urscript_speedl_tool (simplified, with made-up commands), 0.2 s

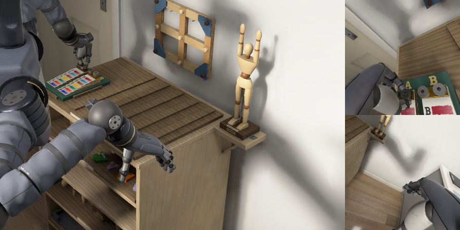R -40 852 1114, 0 100 0, 84 0 55, 96, tips 15 -12 123, 21 106 124, 4 106 125, -13 107 122, -28 104 102. L -307 1031 2018, 0 100 0, -43 0 -90, 7, tips 15 -30 124, 15 -61 125, 7 -44 69, -10 -40 61, -21 -40 55. Base. Camera 1109, 2 53 85, 100 -4 0

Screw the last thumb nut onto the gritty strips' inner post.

right: speedl(in_tool([0.000, 0.000, 0.000, 0.00, 0.00, 0.00]), a=5)
right: rq_move(0)
right: set_thumb([0.000, 0.000, 0.000])
right: set_index([0.000, 0.000, 0.000])
right: set_middle([0.000, 0.000, 0.000])
right: set_ring([0.000, 0.000, 0.000])
right: set_little([0.000, 0.000, 0.000])
left: speedl(in_tool([0.004, -0.001, -0.001, 0.01, 0.00, 2.05]), a=5)
left: rq_move(255)
left: set_thumb([0.000, 0.000, 0.000])
left: set_index([0.000, 0.000, 0.000])
left: set_middle([0.000, -0.001, -0.009])
left: set_ring([0.000, -0.003, -0.007])
left: set_little([-0.003, 0.002, -0.006])
set_base([0.000, 0.000, 0.00])
